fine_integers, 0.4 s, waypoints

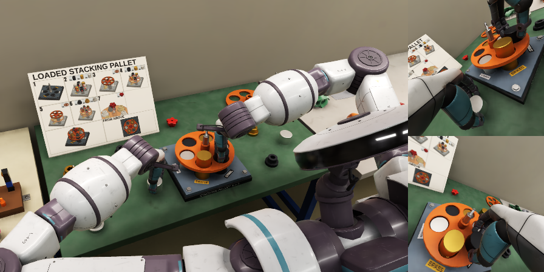R 623 29 114, 1 0 -100, 91 -42 1, 45, tips 21 26 153, 34 89 155, 9 92 155. L 627 259 37, 0 -1 -100, -90 43 -1, 44, tips 21 -25 154, 34 -90 155, 9 -90 155. Base. Camera -185 485 921, 70 -34 -63, -37 -92 8
62285,2889,11420,26427,16879,88,4488,2098,2551,15298,3396,8945,15471,895,9213,15455,62695,25885,3745,16795,-26547,95,4417,2149,-2533,15372,3384,-8965,15493,919,-9016,15517,0,0,0

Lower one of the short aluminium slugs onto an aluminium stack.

62244,2883,13697,26434,16878,84,5787,2102,1832,15258,3402,9599,15462,898,9753,15456,62680,25900,3682,16795,-26544,90,2628,2463,-5807,14345,3161,-7526,15067,819,-7563,14880,-1,21,4
